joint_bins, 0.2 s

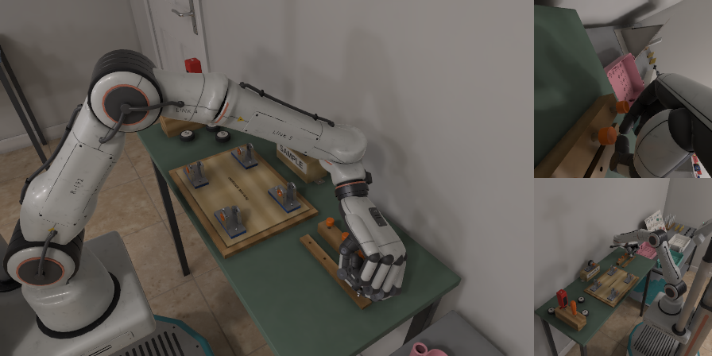R joints 16 31 91 -79 86 53, 549 -336 18, -47 -17 -87, 19 -98 9, 0, tips 24 52 155, 26 79 157, 9 61 105, -14 57 94, -30 55 85. Torso joints 356. Base. Camera 185 -621 665, 39 68 -62, 85 -52 -3

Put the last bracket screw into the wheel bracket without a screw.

128 128 128 128 128 128 0 128 128 128 128 127 128 128 128 128 128 128 128 128 128 128 128 128 128 128
